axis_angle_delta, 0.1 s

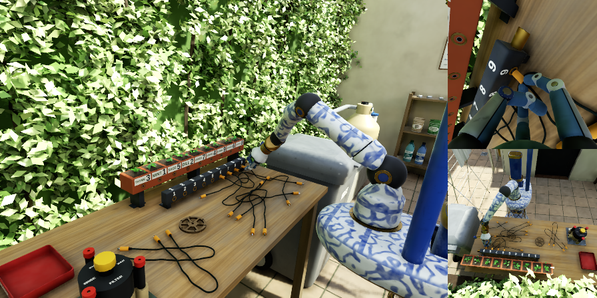R 700 -199 44, 64 1 -77, -77 1 -64, 18, tips 0 29 102, 9 6 145, -9 7 145. Base. Camera -16 976 602, 56 -76 -32, -79 -61 4

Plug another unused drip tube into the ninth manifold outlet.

position: 1.2 0.2 0.2; rotation: -0.05 -0.98 0.21 0.9; gripper: 0.5; thumb: 0.0 0.0 0.0; index: -1.3 -0.6 -0.8; middle: 1.3 -0.6 -0.7
base: 0.0 0.0 0.0
